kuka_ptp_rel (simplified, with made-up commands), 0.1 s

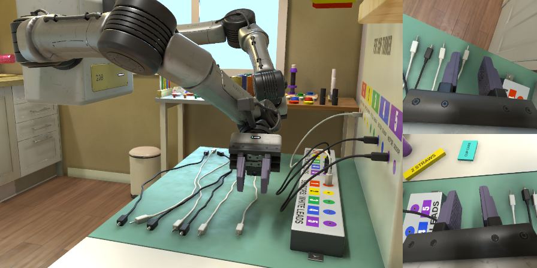R joints 94 33 -123 95 58 -113 -31, 546 -345 96, 6 -89 -45, -100 -7 0, 30. L joints 101 9 -123 87 92 -104 -4, 526 133 109, -4 71 -70, 98 18 13, 30. Torso joints 377. Base. Camera 628 -980 323, -26 94 -22, 96 27 1

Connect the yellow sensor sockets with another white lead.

R: PTP_REL {A1 -0.02, A2 -0.61, A3 -1.10, A4 -0.31, A5 1.11, A6 0.66, A7 1.40}
L: PTP_REL {A1 -0.36, A2 -0.75, A3 -1.53, A4 -0.55, A5 -0.87, A6 -1.21, A7 -2.31}
SET_torso({t1 -3.3})
